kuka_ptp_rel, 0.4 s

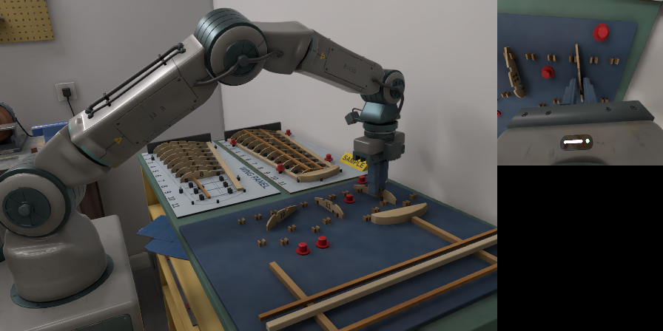R joints 15 53 24 64 -21 67 -91, 711 -34 33, 0 0 -100, 99 16 0, 13. Torso joints 511. Base. Camera 161 -663 387, 34 88 -34, 92 -39 -7

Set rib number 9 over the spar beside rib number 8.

PTP_REL {A1 -0.05, A2 0.20, A3 0.07, A4 -0.19, A5 -0.13, A6 0.06, A7 -0.43}
GRIP(0.0)
